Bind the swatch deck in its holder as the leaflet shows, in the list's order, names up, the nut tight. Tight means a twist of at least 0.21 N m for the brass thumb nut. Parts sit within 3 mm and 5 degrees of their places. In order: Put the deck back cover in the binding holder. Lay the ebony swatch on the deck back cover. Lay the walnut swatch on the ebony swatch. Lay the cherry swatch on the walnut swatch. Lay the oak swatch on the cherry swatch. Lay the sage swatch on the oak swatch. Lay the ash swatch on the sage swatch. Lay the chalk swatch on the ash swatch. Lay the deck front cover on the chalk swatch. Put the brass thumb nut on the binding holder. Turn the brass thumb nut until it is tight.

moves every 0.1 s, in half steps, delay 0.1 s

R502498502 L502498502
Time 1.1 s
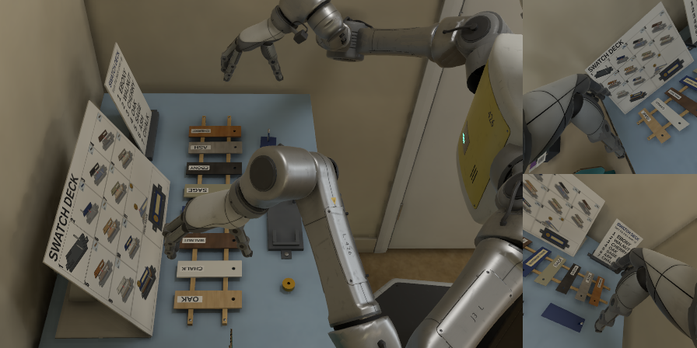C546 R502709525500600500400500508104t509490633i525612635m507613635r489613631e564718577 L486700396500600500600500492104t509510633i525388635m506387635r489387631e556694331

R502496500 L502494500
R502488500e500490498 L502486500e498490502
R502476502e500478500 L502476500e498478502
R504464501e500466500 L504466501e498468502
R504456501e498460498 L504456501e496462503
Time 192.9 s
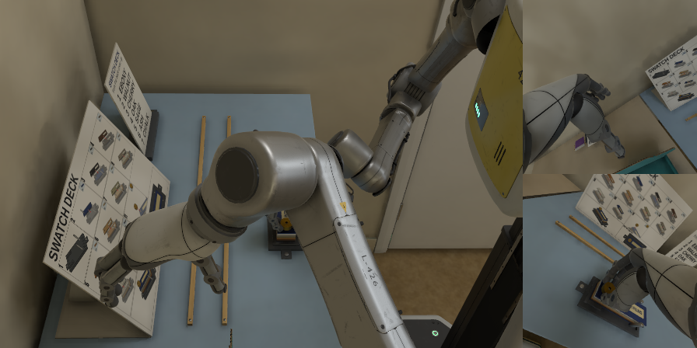C546 R523754452500600499400500498019t516534634i526568635m507569635r488546560e598715525 L478650346500600500600500503104t509510633i525388635m506387635r489387631e555644289

Rt502525491
Rt502525491
Rt501513496i499495498m500493497
Rt500501500i499500500m500499500
Rt500499500i500501500m500501500
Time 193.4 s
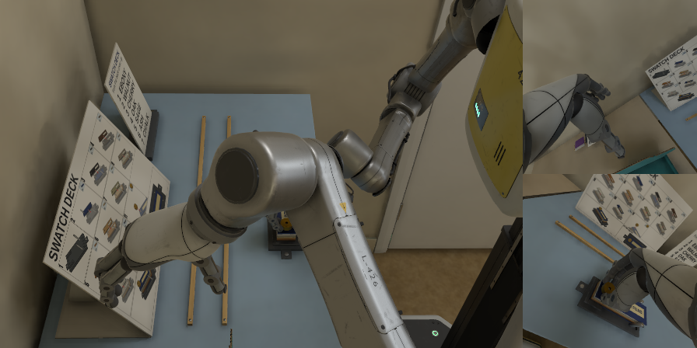C546 R523754452500600499400500498021t516532634i526569635m507570636r488546560e598715525 L478650346500600500600500503104t509510633i525388635m506387635r489387631e555644288

hold
Rt500500499i500501500m500501500
Rt500499500i500501500
Rt499495500i500505500m500505500r500500501
Rt499492500i500508500m500508499r500498505
Rt499494500i500506500m500506499r501497507
Rm500502500r501497507
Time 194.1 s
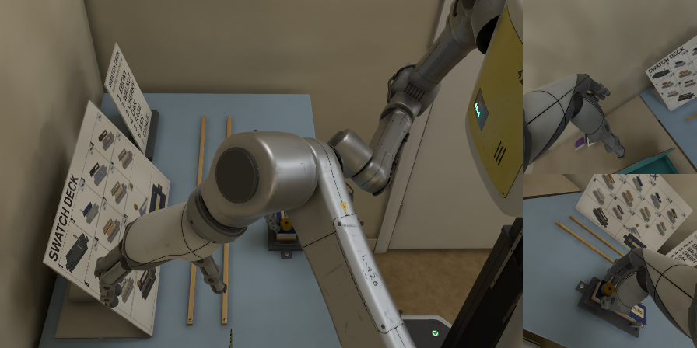C546 R523754452500600499400500498037t514525634i526576635m507578635r489544564e598715525 L478650346500600500600500503104t509510633i525388635m506387635r489387631e555644288

Rr500499506
Rr500500504
hold
Rr500500501
Rr500500501
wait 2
R500500502502486502500e481486521
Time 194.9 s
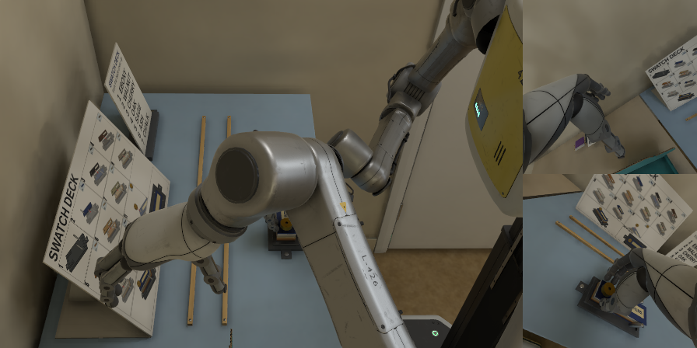C546 R523754452500600499400500498037t514524634i526577635m507578635r489543571e598715525 L478650346500600500600500503104t509510633i525388635m506387635r489387631e555644288

R500500502502470502500
R501500504500462500500
R501500506500458500500
R501498504500446500500
R501498504500432500500
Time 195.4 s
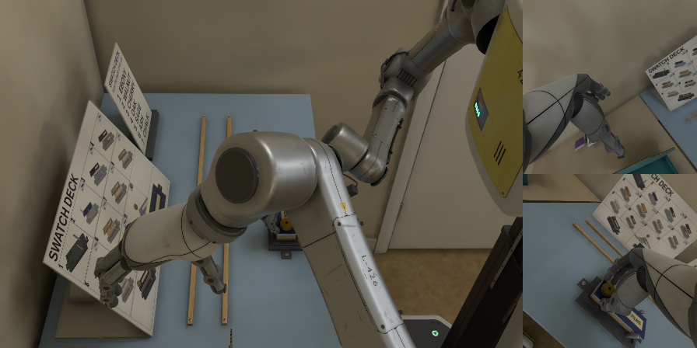C546 R522754452500600501405500468037t514524634i526577635m507578635r489543571e591707537 L478650346500600500600500503104t509510633i525388635m506387635r489387631e555644288

R500498502498424498500
R500500502498428498500e417414559
R501500504498456498500
R501500504498484498500
hold
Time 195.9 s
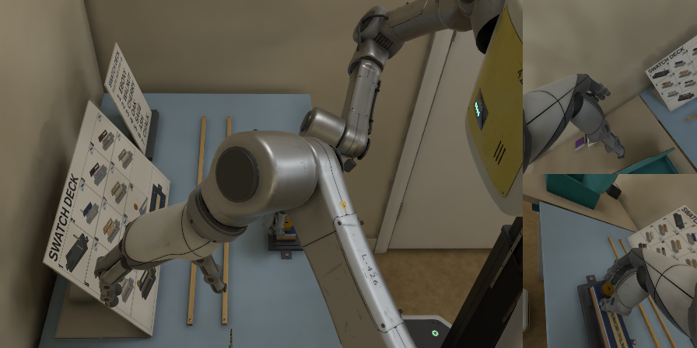C546 R522754452500600501434500424037t514524634i526577635m507578635r489543571e577691549 L478650346500600500600500503104t509510633i525388635m506387635r489387631e555644288

Rt500501500i500499500m500498500
Rt501504500i500496500m500495500
Rt501507500i500492500m500492500
Rt502510500i500490500m500500499
Rt500504499i499500499m500497498
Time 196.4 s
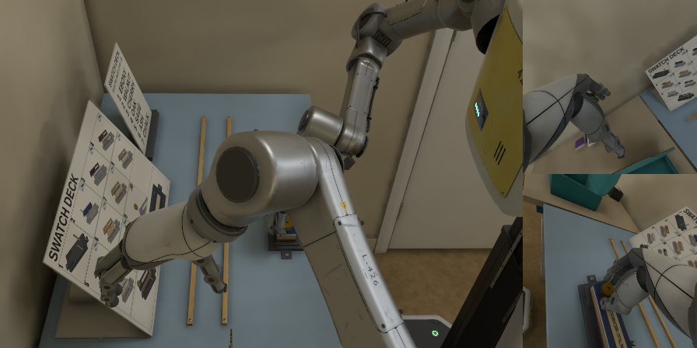C546 R522754452500600500435500424029t515528634i526571635m507575636r489543571e577691549 L478650346500600500600500503104t509510633i525388635m506387635r489387631e555644288

Rt501512497i499499499m500493497r500500497
Rt501520493i498494497m500489496
Rt501521493i499491498m500490497r500500497
Rt501516495i499492498m500495498r500500497
Rt501518494i499490497m499494498r500500497
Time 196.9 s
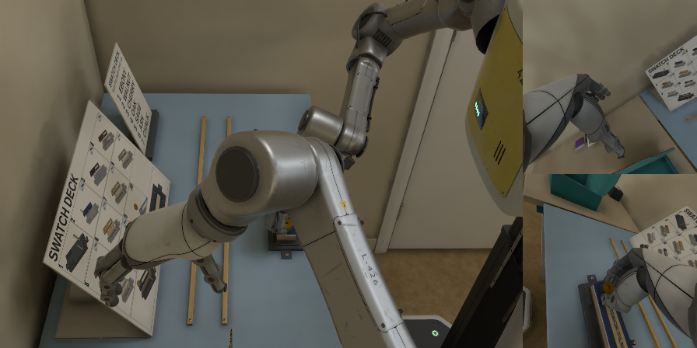C546 R522754452500600500435500424020t516533633i525571635m507569633r489543568e577691550 L478650346500600500600500503104t509510633i525388635m506387635r489387631e555644288

Rt501518494r500500497
Rt501522493i498487497m500490498r500501497
Rt501522493r500501497
R502500500500502500500t501523492i498486496r500501497
R502500500500516500500t502523492
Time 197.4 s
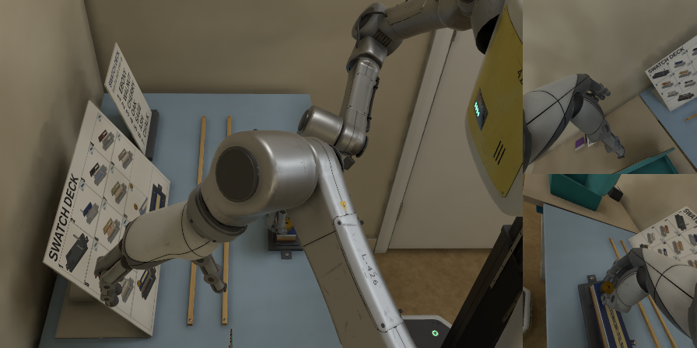C546 R522754452500600500435500424019t516533633i525570635m507567634r489544563e577691549 L478650346500600500600500503104t509510633i525388635m506387635r489387631e555643288

R504500499500530500500t502523492r500501498
R504500499500538500500t502524492m499492496
R504500499500540500500t502524491r500502499
R504500499500540502500t502524491
R502500500502540502500t502524491
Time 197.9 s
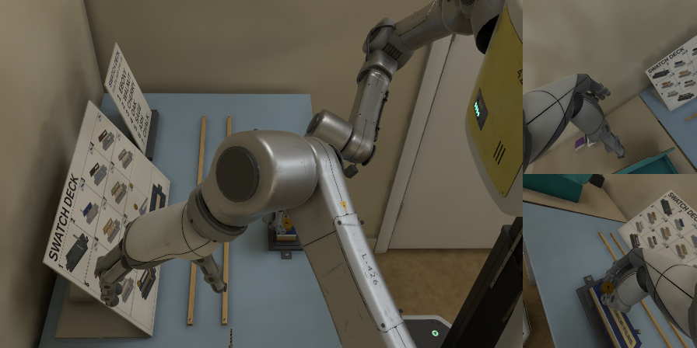C546 R522754452500600499416500445019t516533633i526569635m506568634r489546561e588702542 L478650346500600500600500503104t509510633i525388635m506387635r489387631e555643288

R502500500502540502500t501523492i497488496m500490496
R502500500500542500500t501523492e527538455
R500500502500542500500t501523492
R500500502502540502500t501523492i498490497
R502500502502540502500t501524491
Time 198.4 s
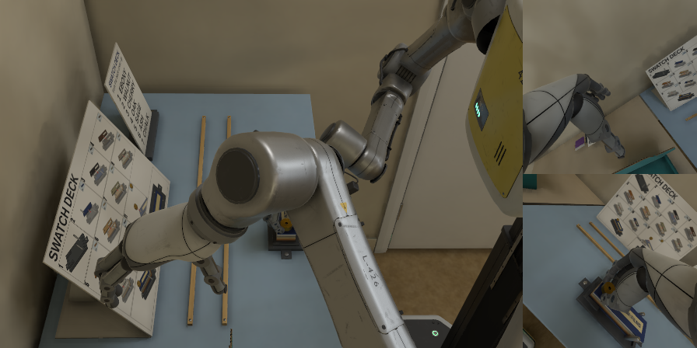C546 R523754451500600499402500479019t516533633i526567634m507570635r489547560e595712531 L478650346500600500600500503104t509510633i525388635m506387635r489387631e555644288

R501500504502542500500t501523492m500487495
R501500506500542500500t501523492i498493498
R501500506500538502500t501523492
R503500506502524502500t501523492e505512471
Rt501523492i498491497
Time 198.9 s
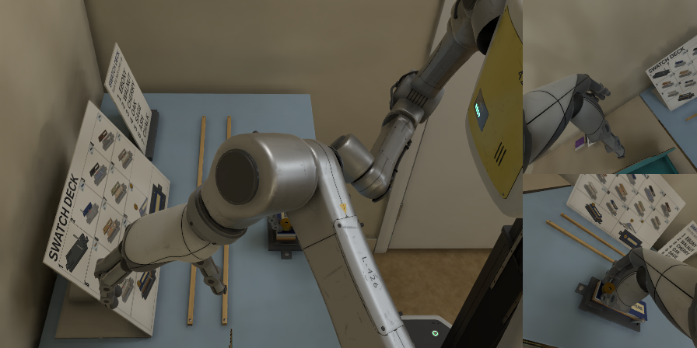C546 R523754451500600500401500513019t516533633i526567635m508570635r489547560e600718518 L478650346500600500600500503104t509510633i525388635m506387635r489387631e555643289

R501500504500502500500t501523492
Rt501523492
Rt502523492i497491497
R502498502t502523492
Rt502523492
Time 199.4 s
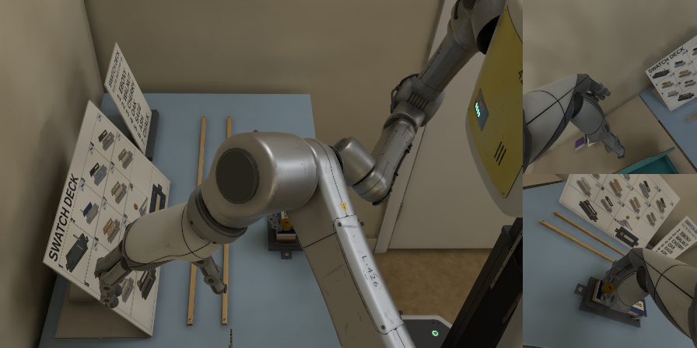C546 R523754451500600500401500514019t516533633i526567635m508570635r489547560e600718518 L478650346500600500600500503104t509510633i525388635m506387635r489387631e555644289

Rt502523492
Rt502523492
Rt502523492
Rt502523492m498486494
Rt502523492
Rt502523492
Rt502522492i498491497m500487494
Rt501511497i499496499m500494498
Rt500499500i500501500m500500501
Rm499501500
hold
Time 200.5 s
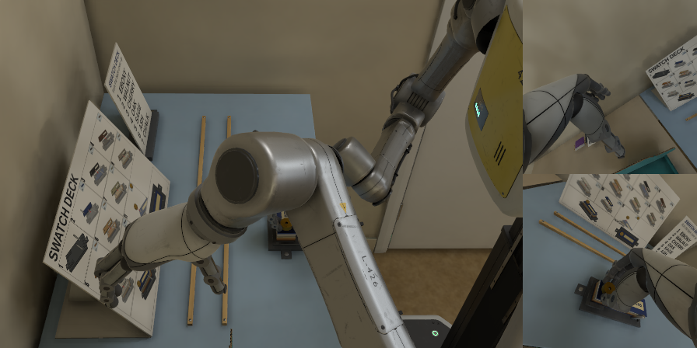C546 R523754452500600500401500515022t515532634i526568635m507571635r489547560e600718518 L478650346500600500600500503104t509510633i525388635m506387635r489387631e555643288

Rt500500499i499500500m500501500
Rt500499500i500501500m500502500
Rt499495500i500506500m500505500r500499501
Rt499493501i500508500m500506500r500498505
Rr500499506
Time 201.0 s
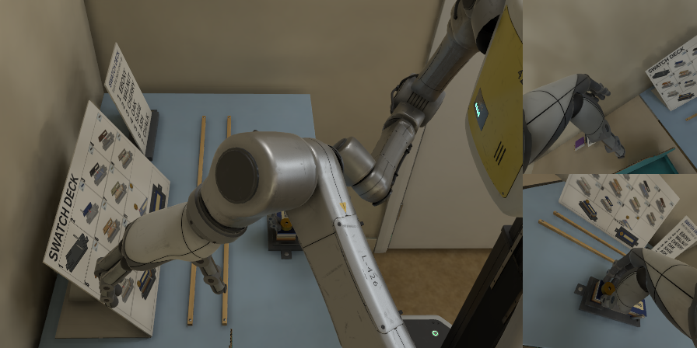C546 R523754452500600500401500515029t515528634i526572635m506575635r489546561e600718518 L478650346500600500600500503104t509510633i525388635m506387635r489387631e555644288

Rt500497500m500501500r500499506
Rr500499505
Rr500498504
Rr500499503
hold
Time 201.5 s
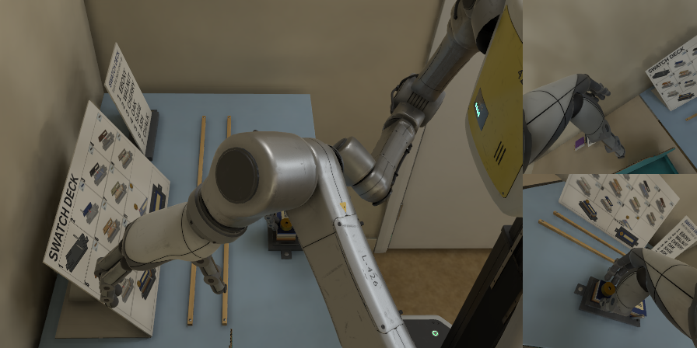C546 R523754452500600500401500515037t514524634i526577635m506577635r489543570e600718518 L478650346500600500600500503104t509510633i525388635m506387635r489387631e555644288

Rr500500501
hold
R502498502500492500500
R500498502500458500500
R499500504500426500500e454446597
R499500506500412500500
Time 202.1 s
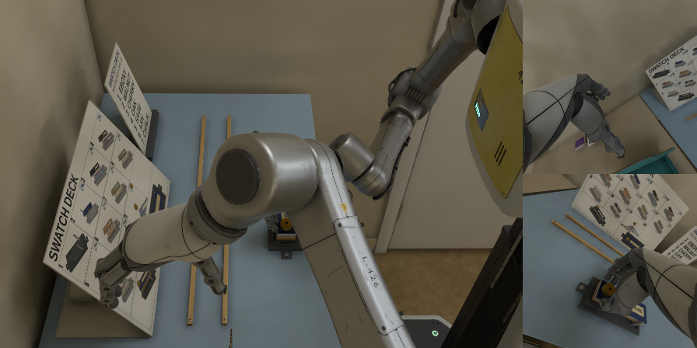C546 R522754451500600501401500487037t514524634i526578635m506577635r489543571e596713529 L478650345500600500600500503104t509510633i525388635m506387635r489387631e555644288

R501498506498408498500
R503498504498406498500
R502500502498416498500t500501500i500499500m501498500e407400573
R500500502498450498500t501504500i500495500m501495500
Rt501508500i500492500m501500500
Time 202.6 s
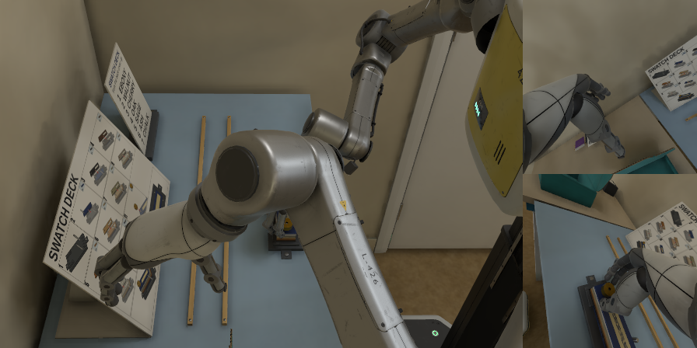C546 R522754452499600501434500425035t514525634i526576635m507576635r489543571e577692549 L478650346500600500600500503104t509510633i525388635m506387635r489387631e555643288

Rt502510501i500490500m500501500
Rt500503500i499500500m500497499
Rt500511497i499498499m499491498r500500498
R502502502t501519493i498493497m499487496r500500497
Rt502522492i499491497m499489496r500500497
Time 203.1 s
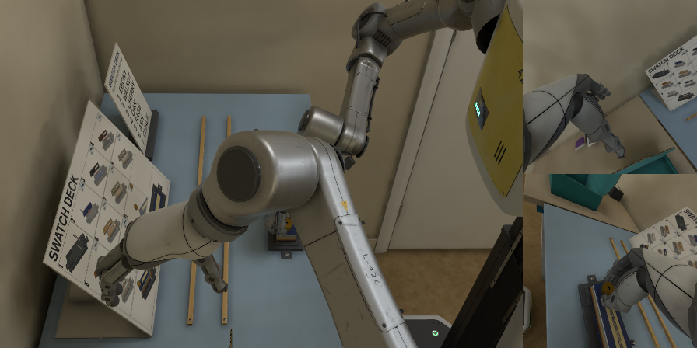C546 R522754452500600501435500424021t516533633i525571635m506569634r489543569e577691549 L478650346500600500600500503104t509510633i525388635m506387635r489387631e555643288

Rt501516494m500494497r500500497
Rt500513496i499493498m500496499r500500497
Rt500515495i499492498m500496499r500500497
Rt500510497i499495498m500498499r500501497
Rt500514496i499491498m500494499r500501497
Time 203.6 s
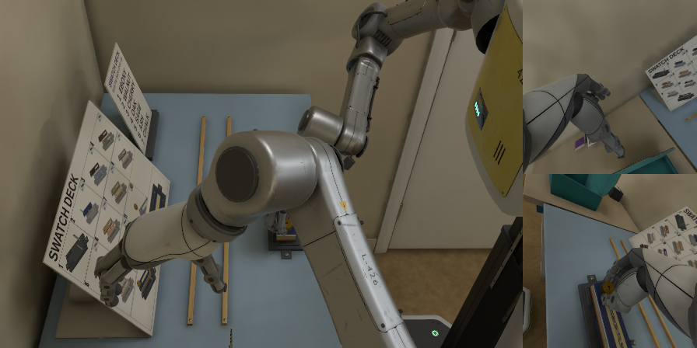C546 R522754452500600500435500424020t516533633i525570635m506569634r489544565e577691550 L478650346500600500600500503104t509510633i525388635m506387635r489387631e555643288

R502500500500502500500t500514496r500501497
R502500500500516500500t500514496r500501497
R502500500500532500500t500516496i499490498m500493498
R504500499500540500500t501520494i498489497m500493497r500501499
R504500499500540500500t501523493i498489497m500492497r500502499
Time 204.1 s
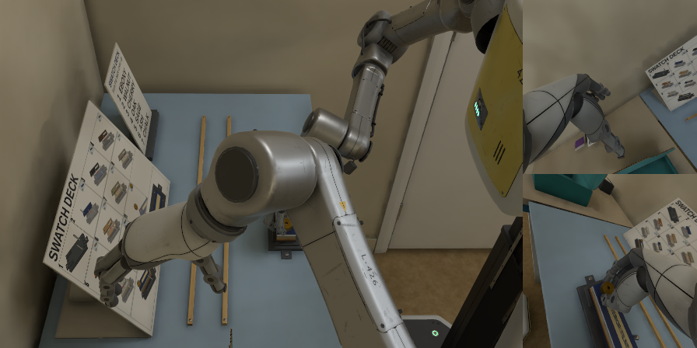C546 R522754452500600500422500437019t516532633i526569635m506567634r489545561e583697546 L478650346500600500600500503104t509510633i525388635m506387635r489387631e555643288

R504500499500540500500t501524491i498488496m500491496
R502500502502540502500t501523492
R502500502502540502500t501523492
R502500502500540500500t501522492m499489495
R500500502500542500500t501523492i497490497e524536453
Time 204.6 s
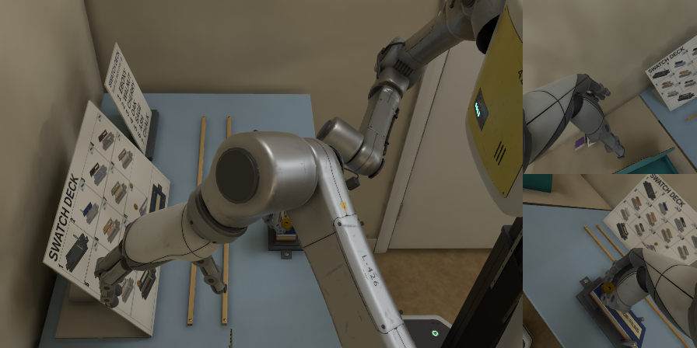C546 R523754452500600499405500468019t516533633i527567634m507569635r489547560e593708535 L478650346500600500600500503104t509510633i525388635m506387635r489387631e555643288

R500500502502542502500t501523492i497491497m499488495
R501500504502540502500t501523492m500487495
R501500504500494500500t501522492
Rt501522492i498493498m499486494
Rt501522492i498494498
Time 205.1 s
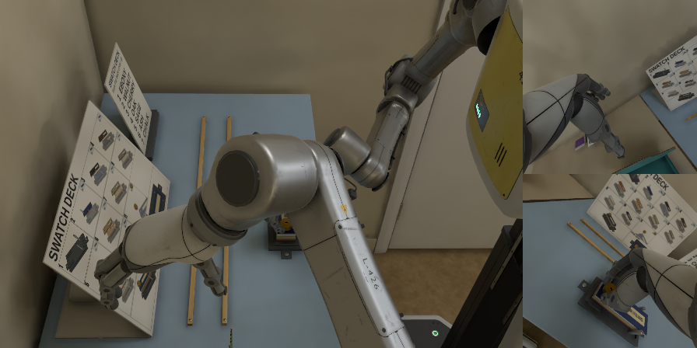C546 R523754451500600500402500480018t516534633i526565634m507570635r489547560e595712531 L478650345500600500600500503104t509510633i525388635m506387635r489387631e555643289

Rt501522492
R501498504500500500500t501521492
Rt501521492
R502500502t501521492m500485494
Rt501521492
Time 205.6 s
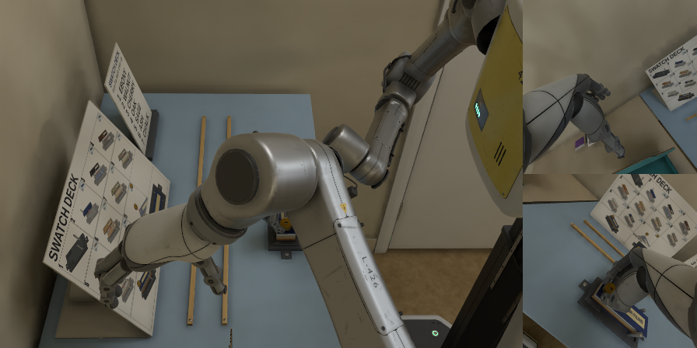C546 R523754451500600499402500480018t516534633i525565634m506570635r489547560e596712531 L478650346500600500600500503104t509510633i525388635m506387635r489387631e555644288

Rt501521493
R501498504t500521493
R502498502t500521493
Rt500521493
Rt500522493
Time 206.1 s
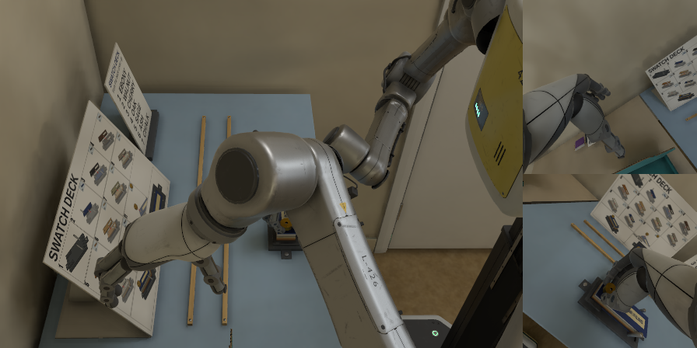C546 R523754451500600499402500480018t516534633i525565634m506570635r489547560e596712530 L478650346500600500600500503104t509510633i525388635m506387635r489387631e555644288

Rt500522492
Rt500520493i499494498m500486494
Rt500510497i500497499m500493498
Rt500499500i500501500m500499500
Rm500501500
hold
Rt500500499i500501500m500501500
Rt500499500i500502500m500501500
Rt499494500i500506500m500505500r500499501
Rt498491501i500511501m501509500r500498505
Rt499493501i500509501r500497507
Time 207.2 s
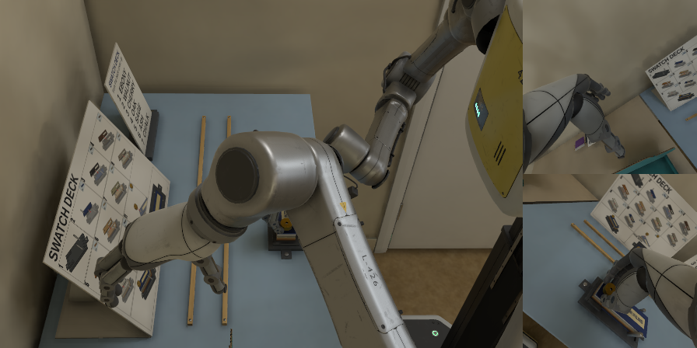C546 R523754451500600499402500480028t515528633i525571634m506575635r489546561e596712530 L478650346500600500600500503104t509510633i525388635m506387635r489387631e555644288

Rm501503500r500497507
Rm500499500r500499506
Rm500498500
R500486502500496500500t500497500i500504500m500502500
R499468504500492500500t499493500i500507500m500506500r500500501
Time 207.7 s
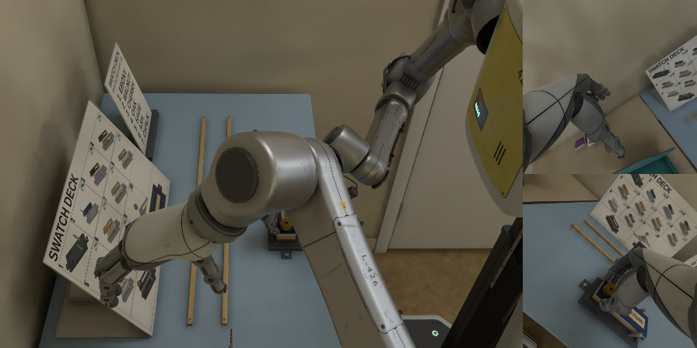C546 R523754451501600499402500480039t514523634i525578635m507579635r489544570e595712531 L478650346500600500600500503104t509510633i525388635m506387635r489387631e555644288

R487452508500484500500t498490500i500510500m500509500
R473442511500474500500
R456446516500466500500
R442454518498466500500e421434550
R434460519498466500500e421428546
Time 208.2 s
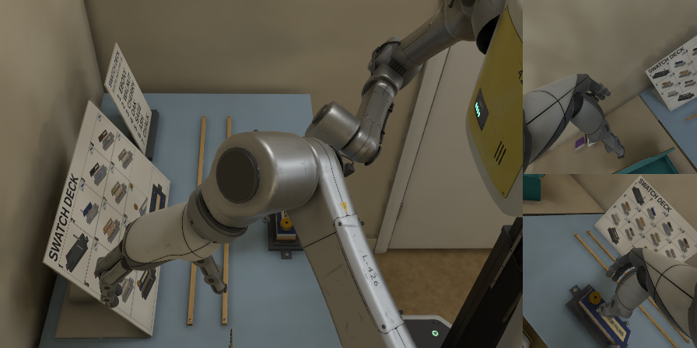C546 R516742453500600500409500459059t512513634i525589635m507588635r489544571e581701541 L478650346500600500600500503104t509510633i525388635m506387635r489387631e555644288

R434462519500466500500
R442466518500470498500
R454470514498478500500
R471480511498486500500
hold
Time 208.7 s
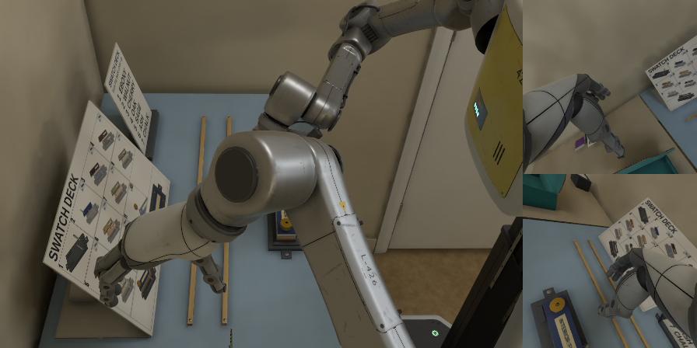C546 R501733458501600500422500438059t512513634i525589635m507588635r489544571e568686549 L478650346500600500600500503104t509510633i525388635m506387635r489387631e555643288

R498496502
hold
hold
hold
hold
R504502499
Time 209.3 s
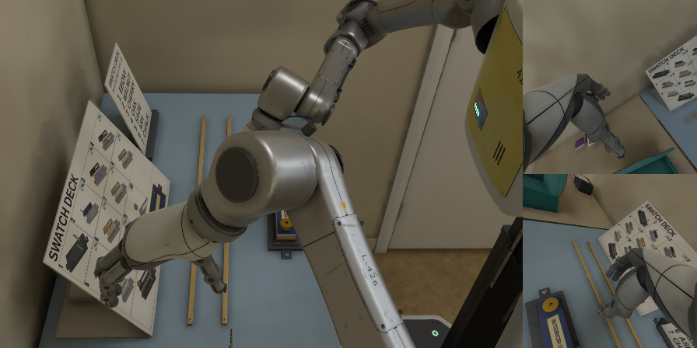C546 R500733458501600500423500437059t512513634i525589635m507588635r489544571e567685549 L478650346500600500600500503104t509510633i525388635m506387635r489387631e555643288

hold
hold
hold
hold
hold
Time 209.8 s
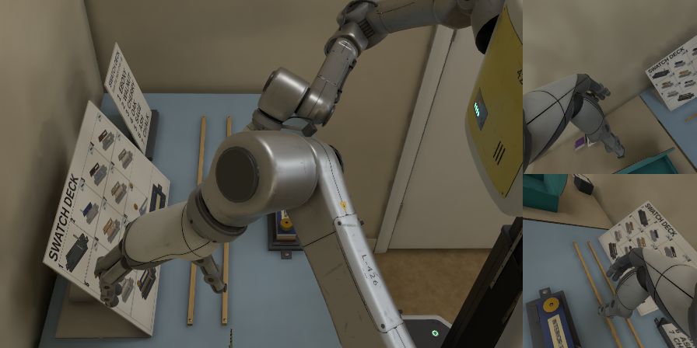C546 R500733458501600500423500437059t512513634i525589635m507588635r489544571e567686549 L478650346500600500600500503104t509510633i525388635m506387635r489387631e555643288

hold
hold
hold
hold
hold
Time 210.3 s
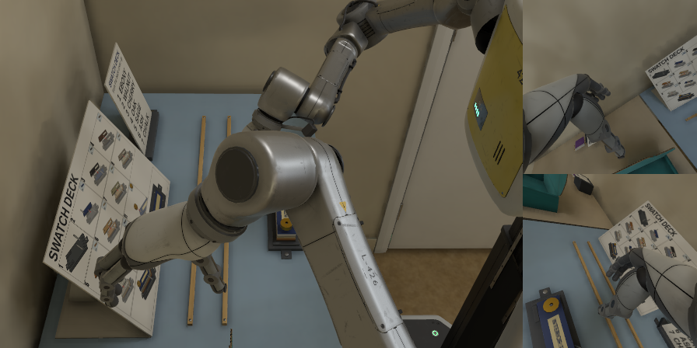C546 R500733458501600500423500437059t512513634i525589635m507588635r489544571e567686549 L478650346500600500600500503104t509510633i525388635m506387635r489387631e555643288

done
